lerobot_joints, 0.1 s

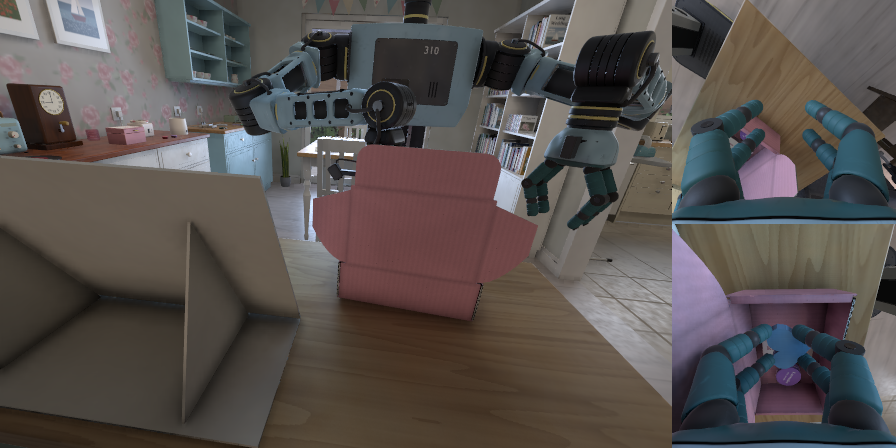R joints 59 27 -71 95 63 -96 -109, 461 -81 98, 0 0 -100, -99 16 0, 19, tips 20 -19 129, 19 16 129, -19 23 131, -19 -18 130. L joints 64 50 -64 105 75 -100 -94, 468 215 171, 0 0 -100, 81 59 0, 43, tips 19 30 131, 19 -30 131, -19 -30 131, -19 30 131. Torso joints 757. Base. Camera 958 -128 323, -92 -4 -38, -7 100 5
{"right_j1.pos": 59.1, "right_j2.pos": 27.1, "right_j3.pos": -70.9, "right_j4.pos": 95.2, "right_j5.pos": 63.1, "right_j6.pos": -95.9, "right_j7.pos": -108.9, "right_grip.pos": 17, "right_thumb_x.pos": 19.6, "right_thumb_y.pos": -19.4, "right_thumb_z.pos": 129.2, "right_index_x.pos": 18.6, "right_index_y.pos": 16.1, "right_index_z.pos": 129.4, "right_middle_x.pos": -18.6, "right_middle_y.pos": 23.0, "right_middle_z.pos": 131.0, "right_ring_x.pos": -18.6, "right_ring_y.pos": -18.3, "right_ring_z.pos": 129.8, "left_j1.pos": 63.6, "left_j2.pos": 49.7, "left_j3.pos": -63.6, "left_j4.pos": 105.2, "left_j5.pos": 75.0, "left_j6.pos": -99.6, "left_j7.pos": -93.7, "left_grip.pos": 39, "left_thumb_x.pos": 18.6, "left_thumb_y.pos": 29.6, "left_thumb_z.pos": 131.0, "left_index_x.pos": 18.6, "left_index_y.pos": -29.7, "left_index_z.pos": 131.2, "left_middle_x.pos": -18.6, "left_middle_y.pos": -30.2, "left_middle_z.pos": 131.3, "left_ring_x.pos": -18.6, "left_ring_y.pos": 30.1, "left_ring_z.pos": 131.4, "t1.pos": 757.3, "forward.pos": 0.0, "left.pos": 0.0, "turn_left.pos": 0.0}

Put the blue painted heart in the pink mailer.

{"right_j1.pos": 55.3, "right_j2.pos": 26.1, "right_j3.pos": -73.8, "right_j4.pos": 90.7, "right_j5.pos": 59.2, "right_j6.pos": -89.9, "right_j7.pos": -110.8, "right_grip.pos": 4, "right_thumb_x.pos": 17.6, "right_thumb_y.pos": 4.6, "right_thumb_z.pos": 119.2, "right_index_x.pos": 19.6, "right_index_y.pos": -15.1, "right_index_z.pos": 112.3, "right_middle_x.pos": -17.6, "right_middle_y.pos": -20.0, "right_middle_z.pos": 103.0, "right_ring_x.pos": -17.6, "right_ring_y.pos": 17.7, "right_ring_z.pos": 107.8, "left_j1.pos": 63.6, "left_j2.pos": 49.7, "left_j3.pos": -63.6, "left_j4.pos": 105.2, "left_j5.pos": 75.0, "left_j6.pos": -99.6, "left_j7.pos": -93.8, "left_grip.pos": 39, "left_thumb_x.pos": 18.6, "left_thumb_y.pos": 29.9, "left_thumb_z.pos": 131.0, "left_index_x.pos": 18.6, "left_index_y.pos": -30.2, "left_index_z.pos": 131.5, "left_middle_x.pos": -18.6, "left_middle_y.pos": -30.8, "left_middle_z.pos": 131.2, "left_ring_x.pos": -18.6, "left_ring_y.pos": 30.7, "left_ring_z.pos": 131.3, "t1.pos": 757.3, "forward.pos": 0.0, "left.pos": -0.1, "turn_left.pos": 0.0}
